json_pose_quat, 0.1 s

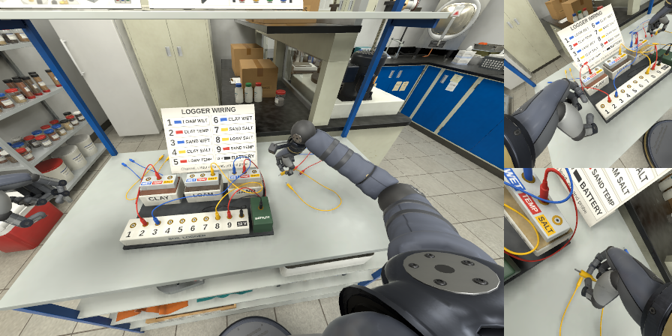R 534 -348 88, -29 -9 -95, 96 5 -29, 0, tips 16 36 106, 19 55 108, 7 45 63, -10 43 55, -22 42 51. L 499 298 243, -17 -30 -94, -86 51 -1, 14, tips 17 -27 107, 17 -68 108, 6 -43 74, -10 -41 66, -21 -39 60. Base. Head -22 42. Camera 127 -32 570, 69 -28 -67, -38 -92 0
{"right": {"position": [0.534, -0.348, 0.088], "rotation": [0.075, -0.677, -0.720, 0.132], "gripper": 0.000, "thumb": [0.016, 0.036, 0.106], "index": [0.019, 0.055, 0.108], "middle": [0.007, 0.045, 0.063], "ring": [-0.010, 0.043, 0.055], "little": [-0.022, 0.042, 0.051]}, "left": {"position": [0.499, 0.298, 0.243], "rotation": [0.150, 0.488, -0.855, 0.089], "gripper": 0.014, "thumb": [0.017, -0.027, 0.107], "index": [0.017, -0.068, 0.108], "middle": [0.006, -0.043, 0.074], "ring": [-0.010, -0.041, 0.066], "little": [-0.021, -0.039, 0.060]}, "base": [0.000, 0.000, 0.000], "head": [-0.390, 0.734]}

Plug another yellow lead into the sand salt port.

{"right": {"position": [0.537, -0.342, 0.093], "rotation": [0.065, -0.622, -0.770, 0.124], "thumb": [0.020, 0.053, 0.096], "index": [0.023, 0.038, 0.096], "ring": [-0.010, 0.044, 0.055]}, "left": {"thumb": [0.018, -0.027, 0.107]}, "base": [0.000, 0.000, 0.001], "head": [-0.387, 0.734]}
